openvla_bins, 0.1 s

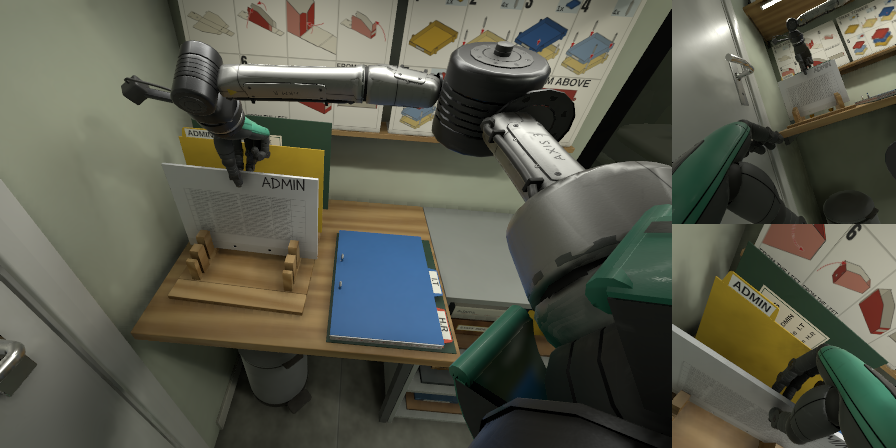R -178 -91 563, -6 77 64, 12 -63 77, 14, tips 15 32 124, 24 61 126, 6 61 125, -10 40 66, -21 39 59. L -298 470 311, 24 -3 97, 14 99 0, 96, tips 15 12 123, 21 -106 124, 4 -106 125, -13 -107 122, -28 -104 102. Base. Head -38 36. Camera 1353, 5 -76 -64

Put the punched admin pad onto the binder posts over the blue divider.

128 128 128 128 128 128 33 128 129 129 129 126 128 128 127 127 128 128 128 128 128 128 128 128 128 128 128 128 255 128 128 128 128 128 128 128 128 128 128 128 128 128 128 128 128 128 128 128 128
